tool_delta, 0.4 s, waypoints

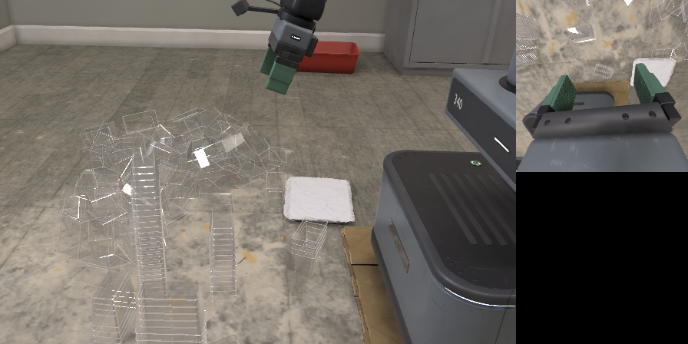R 35 272 944, -33 94 -3, -9 0 100, 94. Camera 681, 1 44 90, 100 -2 0

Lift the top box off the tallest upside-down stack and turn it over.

R622433595504525493500
